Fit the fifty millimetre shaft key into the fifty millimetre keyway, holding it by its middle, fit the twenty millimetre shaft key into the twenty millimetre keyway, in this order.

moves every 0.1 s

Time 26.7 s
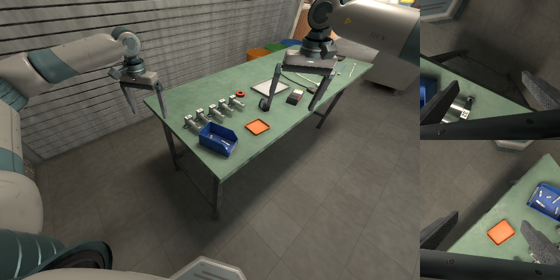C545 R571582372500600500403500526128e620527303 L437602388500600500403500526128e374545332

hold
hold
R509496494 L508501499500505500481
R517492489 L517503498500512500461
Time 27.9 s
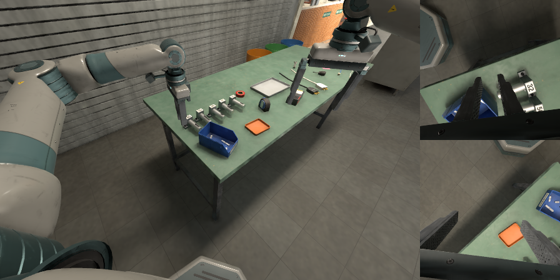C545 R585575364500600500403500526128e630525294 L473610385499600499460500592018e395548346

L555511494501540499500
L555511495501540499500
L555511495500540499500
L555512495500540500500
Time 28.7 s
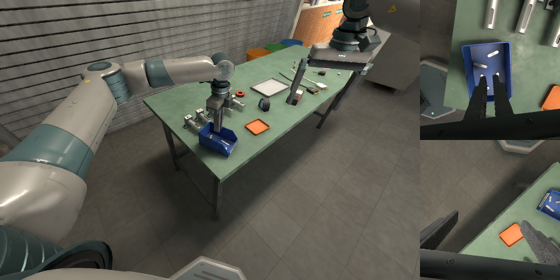C545 R584576364500600500403500526128e629525294 L511619382499600500553501585013e428552356

L531506496500523500500
L521504497500516500500
hold
L504500499501503499500
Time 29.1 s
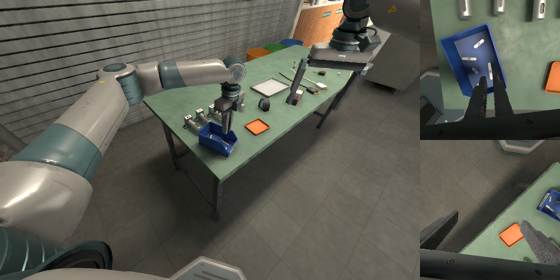C545 R584576364500600500403500526128e629525294 L518621381499600500568501573013e437553357

hold
hold
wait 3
R499498498 L499498499
R498498498 L498498498
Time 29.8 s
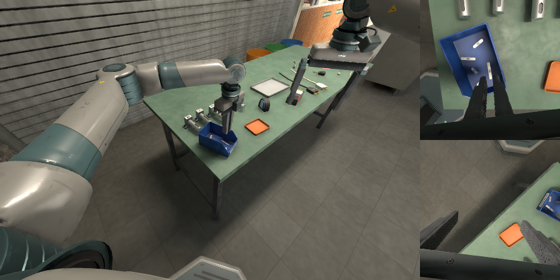C545 R584576364500600500403500526128e629525294 L518620381500600500568500573013e437553357

hold
hold
hold
hold
L499506500
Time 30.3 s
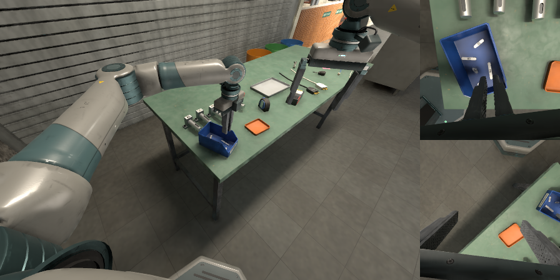C545 R584575364500600500403500526128e629525294 L518620381500600500568500573013e436553357

L499515500
L499525499
L500530499
L500527499
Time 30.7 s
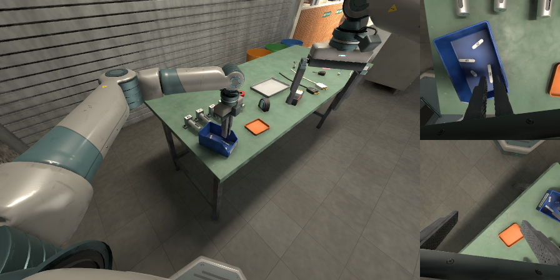C545 R584575364500600500403500526128e629525294 L518628381500600500568500573013e436558357

L500519499
L500510499
hold
L499500499
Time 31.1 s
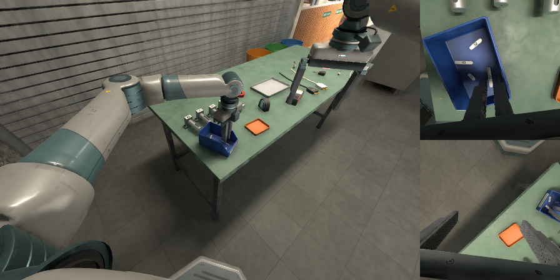C545 R584575364500600500403500526128e629525294 L518633381500600500568500573013e437561357

hold
hold
L499505499
L499510499
L499514499499500500500
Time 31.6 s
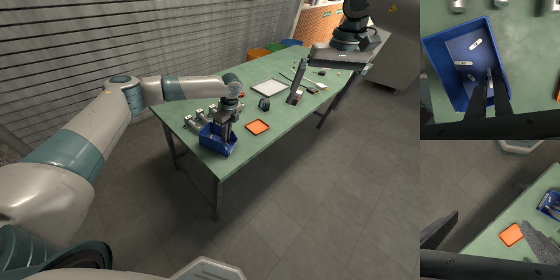C545 R584575364500600500403500526128e629525294 L518635381500600500568500573013e436562357

L500513499
L500510499
L500506499
L499503499
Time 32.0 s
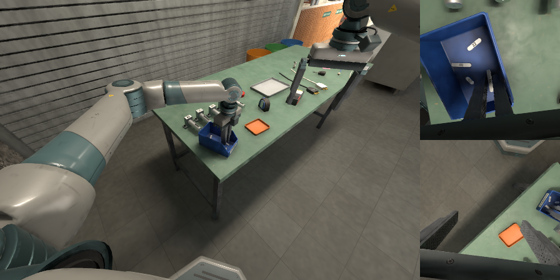C545 R584575364500600500403500526128e629525294 L518639381500600499568501573013e437564356

hold
hold
L500499499501500500487
hold
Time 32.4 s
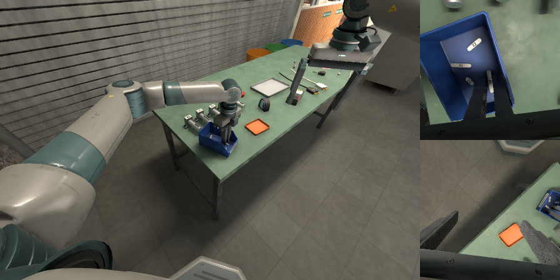C545 R584575364500600500403500526128e629525294 L518639381500600499568501573008e437565356

hold
hold
L499498499
L499492499e503495501
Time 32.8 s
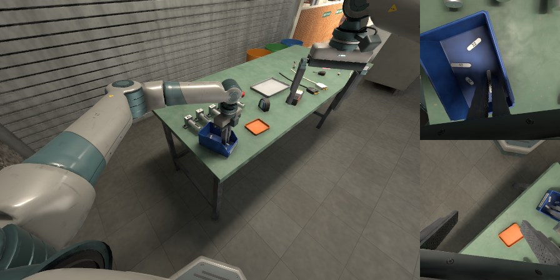C545 R584575364500600500403500526128e629525294 L518639381500600500568500573007e437565356

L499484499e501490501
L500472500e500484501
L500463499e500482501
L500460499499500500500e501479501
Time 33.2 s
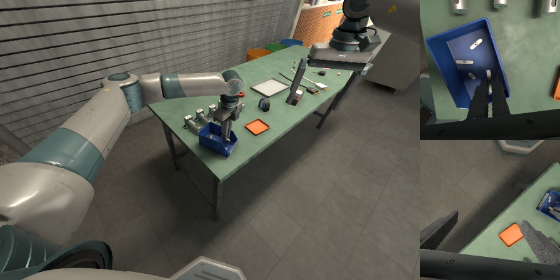C545 R584576364500600500403500526128e629525294 L518630381500600500568500573007e436560357

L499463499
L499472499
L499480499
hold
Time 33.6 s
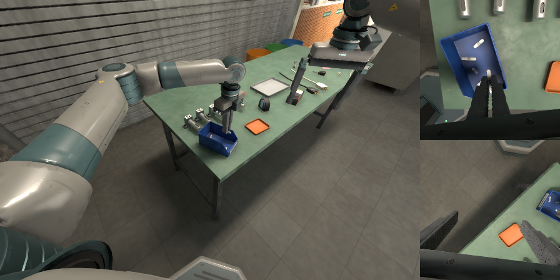C545 R584575364500600500403500526128e629525294 L518620381500600499568501573007e436553357

hold
L500498499
hold
hold
L495498505502501501500
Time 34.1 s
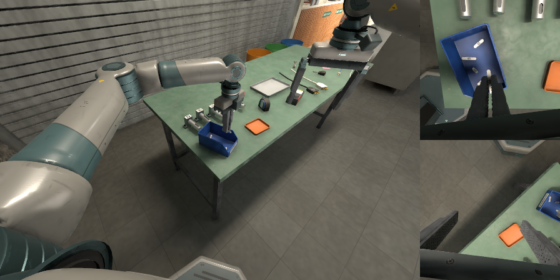C545 R584575364500600500403500526128e629525294 L518619382500600499568501573007e437553357

L489496511503503502500
L481495522505505504500
L474494531507507506500
L469496539509508507500
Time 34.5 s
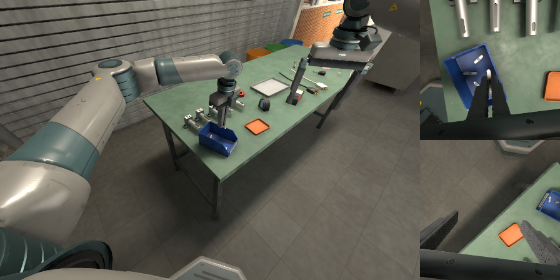C545 R584575364500600500403500526128e629525294 L511618390495600506573500569007e435551357

L466498541509509508500
L469501538509508508500
L474502532508507507500e499495500
L481503523506505505500
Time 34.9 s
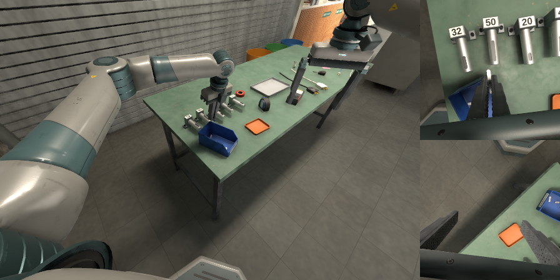C545 R584575364500600500403500526128e629525293 L501618403487598517579500561007e433549357

L488502515504503503500
L494500507
L497499502
hold
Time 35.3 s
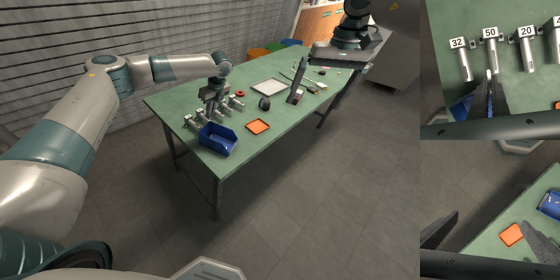C545 R584575364500600500403500526128e629525293 L499619406485597519580500560007e432548356

hold
hold
L497501506498500499500
L494503514496500497500
L492506522494500495500
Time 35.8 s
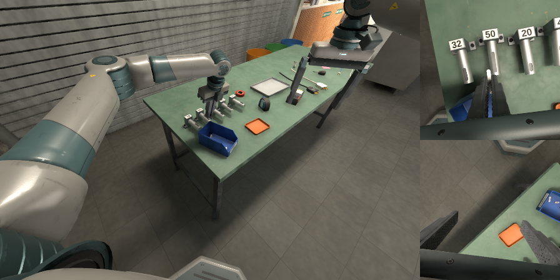C545 R584575364500600500403500526128e629525294 L498619409486598517580501560007e432549357

L491508525493500494500
L492512521495500495500
L494515514497500497500
L497514506
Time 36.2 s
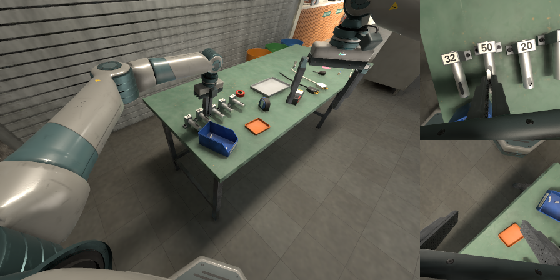C545 R584575364500600500403500526128e629525293 L495624416492599509580501560007e434553357

L499511502
L499507500
L500504499
L501502499
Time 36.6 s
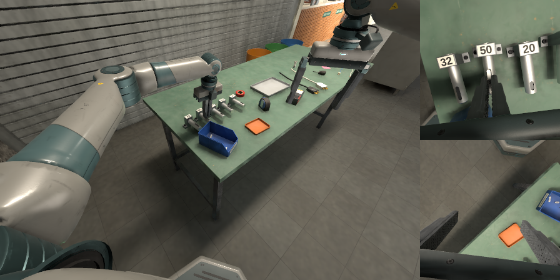C545 R584575363500600500403500526128e629525293 L495627417492599509580500560007e434555357

L502501500
L501500501
L499499500
L498500500501501500500
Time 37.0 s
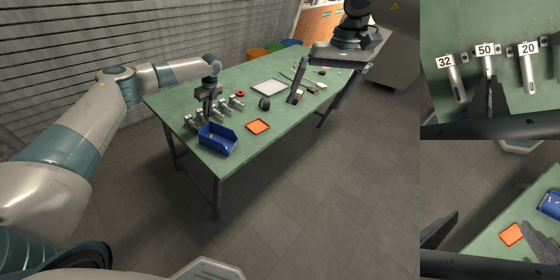C545 R584575364500600500403500526128e629525294 L496628418492599509580501560007e435555357

L497500500502500501500
L497502500505500503500
L498503499507500505500
L499503499507500505500
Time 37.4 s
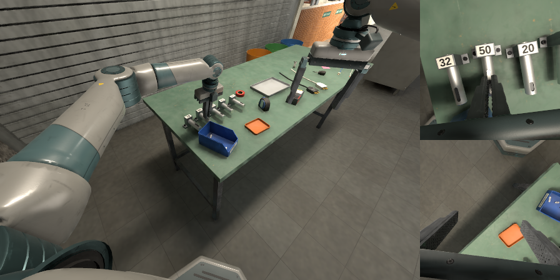C545 R584575364500600500403500526128e629525294 L495628418489598515580500560007e434555357

L499503499505500504500
hold
L499501499501500501500
hold
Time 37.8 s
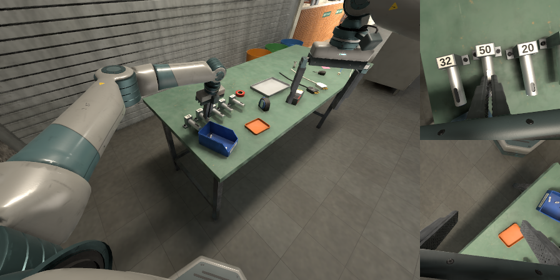C545 R584575364500600500403500526128e629525294 L495628418486597519580500560007e434555357

hold
L499501499500500500510
L499501499500500500509
hold
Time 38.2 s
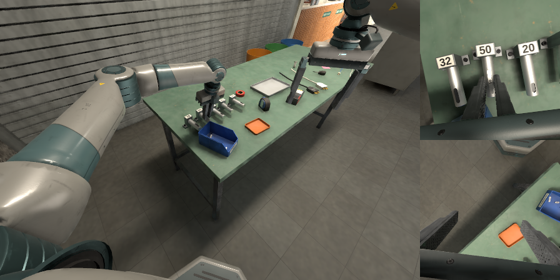C545 R584575364500600500403500526128e629525294 L495629418486597519580500560016e434555357

hold
L499498499
L499495499
L500493499494500496500
L500492499484500488500
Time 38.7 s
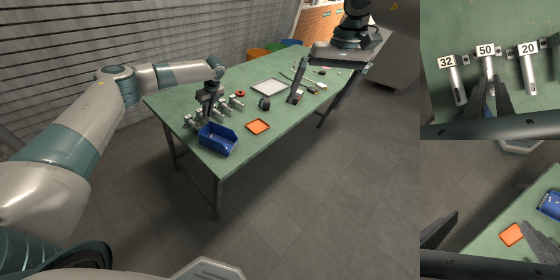C545 R584575364500600500403500526128e629525294 L495627418488598515580500560016e434554357

L500494499481500485500
L499498499487500489500
L500500498495500495484
hold
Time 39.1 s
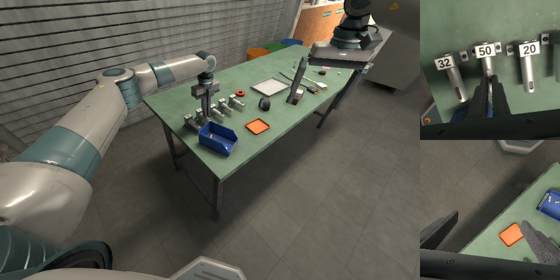C545 R584575363500600500403500526128e630525293 L495627417500600500580500560000e435557357

hold
hold
L500500499
L500502499
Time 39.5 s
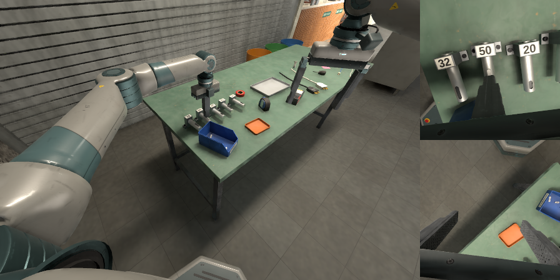C545 R584575364500600500403500526128e629525293 L495627418500600500580500560000e435557357

L500504499e507501501
L500505499
hold
L499502499
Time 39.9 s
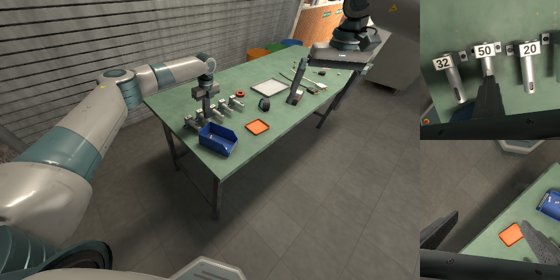C545 R584575364500600500403500526128e630525294 L496629418500600500580500560000e435557357

hold
hold
L499494499
L499484498
L500472498
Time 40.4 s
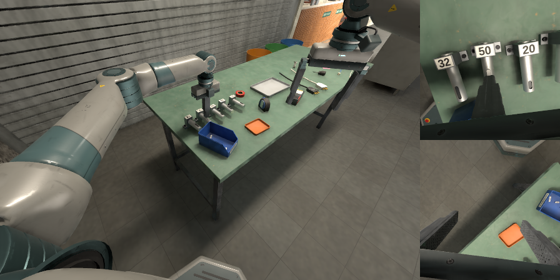C545 R584575364500600500403500526128e629525293 L495626417500600500580500560000e435556356

L500465495500499501513
L502469489501496502500
L505478483502491504500
L509489471503484506500e501488500
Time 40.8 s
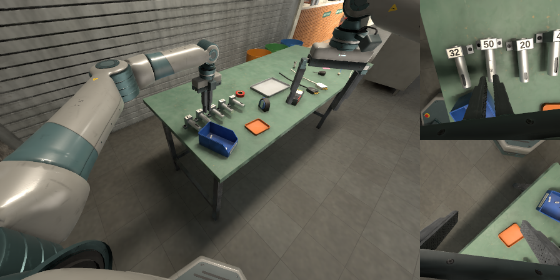C545 R584575364500600500403500526128e630525294 L497616414497600502576501565013e434551357

L513495460505478509500e502490499
L515497449506473511500
R500499498 L517498442507470512500
L518498441507469512500
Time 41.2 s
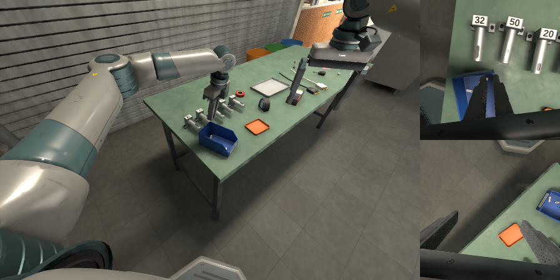C545 R584575363500600500403500526128e630525294 L502616396483598507550503587013e435547357

L518498442506469512500e533493501
L515500450505472511500e535488500
L511503459504476510500e533488499
L508512470503484507500e524497499
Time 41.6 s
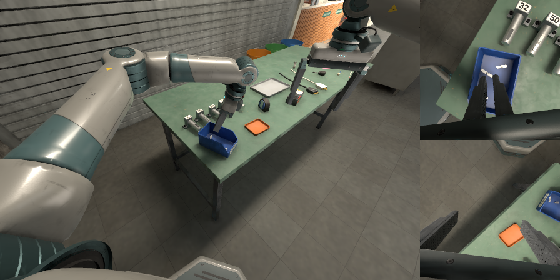C545 R584576363500600500403500526128e629525294 L507617380468595506519500598013e445544357

L505522479501491504500
L502533488500496501500
L501537494
L499532498
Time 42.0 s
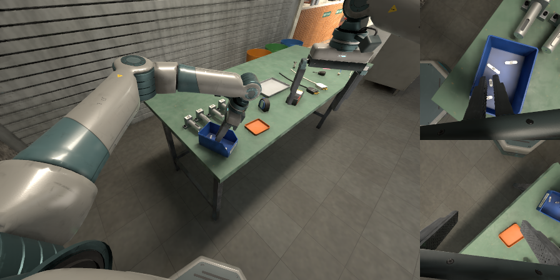C545 R584576363500600500403500526128e630525293 L508628375466594504513500599013e449548357

L499523499
L499512499
hold
hold
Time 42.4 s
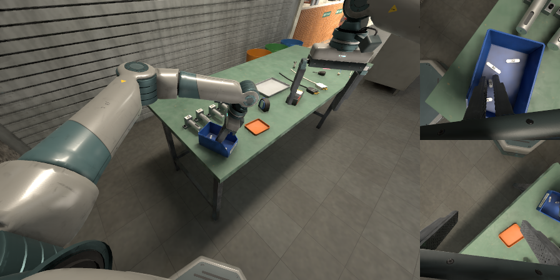C545 R584576363500600500403500526128e630525293 L508633375466594504514500599013e449552357

hold
L499504499
L499509499
L499513499
L500513499
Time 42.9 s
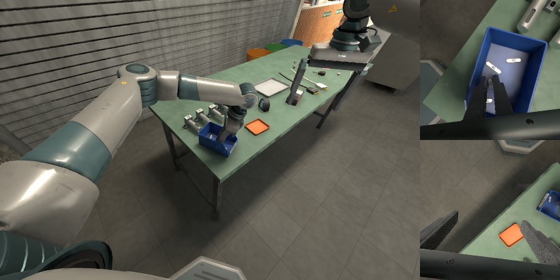C545 R584576363500600500403500526128e630525293 L508635375466594505514500599013e449554357

L500510499
L500506499
hold
L499501499
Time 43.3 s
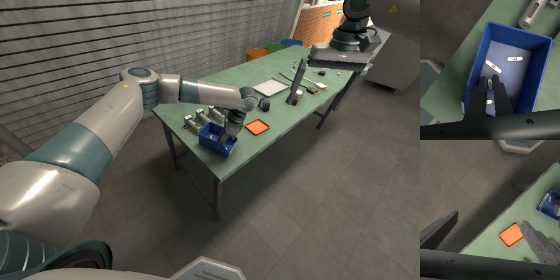C545 R584576363500600500403500526128e630525293 L508638375466594504514500599013e449556357

hold
L499500499500500500487
hold
hold
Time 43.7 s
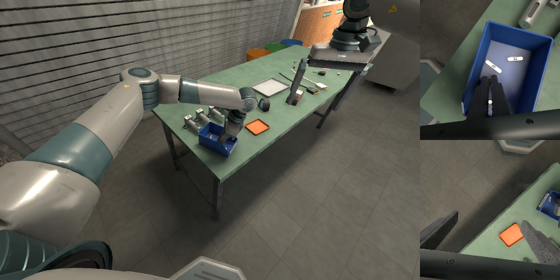C545 R584576363500600500403500526128e630525294 L508639375466594504514500599007e449556357

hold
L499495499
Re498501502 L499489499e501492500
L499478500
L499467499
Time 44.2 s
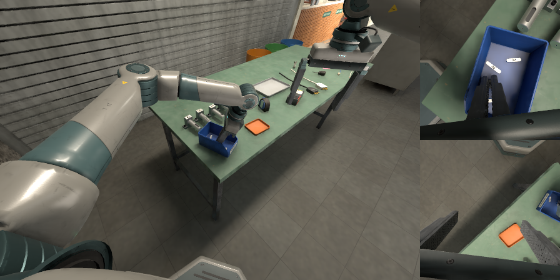C545 R584576363500600500403500526128e630525293 L508634375466594505514500599007e449553357

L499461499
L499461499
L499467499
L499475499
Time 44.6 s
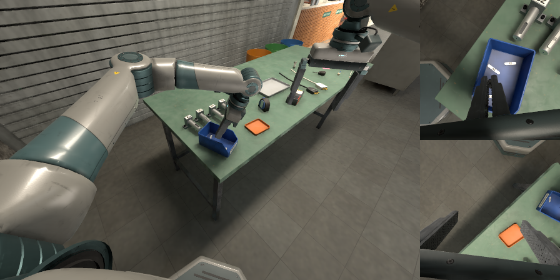C545 R584575363500600500403500526128e630525293 L508621375466594505514500599007e448546357

L500485499
hold
hold
hold
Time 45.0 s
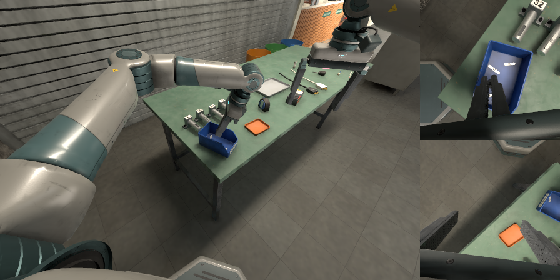C545 R584575363500600500403500526128e629525293 L508619375466594504514500599007e448545357

L500498507500504499500
L502496516499508498500
L505495530498515496500e504498500
L507495542497520495500e506499500
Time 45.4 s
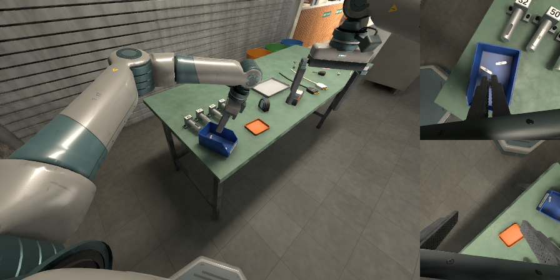C545 R584575363500600500403500526128e630525293 L510618383469595506525502597007e448544357

L509496552497525494500e506500499
R499499499 L510497557497528493500e508504499
L511500559497529492500e512507499
L511501558497529492500
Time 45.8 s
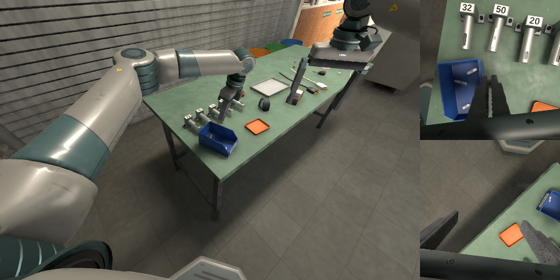C545 R584575363500600500403500526128e629525293 L514617403480598509556504583007e451544356

L510503551498525493500
L508503543499521494500
L505503530500516496500
L503502520500511497500
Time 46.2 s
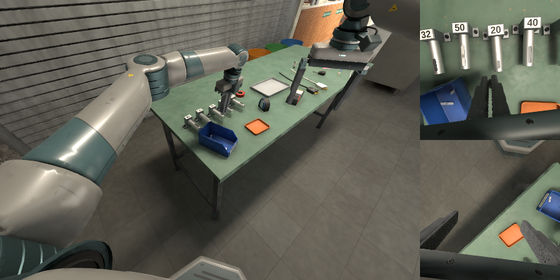C545 R584575363500600500403500526128e629525293 L516619417488599510575502566007e458548356

L502501510
hold
L499500500501501500500
hold
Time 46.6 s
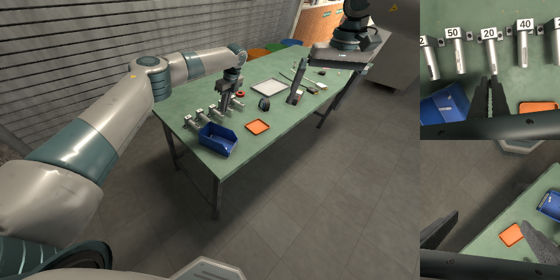C545 R584575363500600500403500526128e629525293 L517619419490599511577501564007e459549356

hold
L497501504503500503500
L495503510506500505500
L494507515511500508500
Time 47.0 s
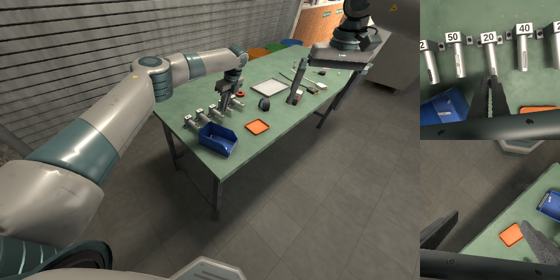C545 R584575363500600500403500526128e629525293 L516620422486598515577501564007e460549355

L493509517513500510500
L494512513510500508500
L496513508
L497513503
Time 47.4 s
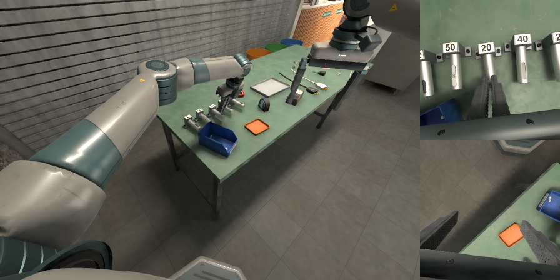C545 R584575363500600500403500526128e629525293 L514625426478594525577501564007e464551355

L498510501
L499506499
L500504499
L501503499
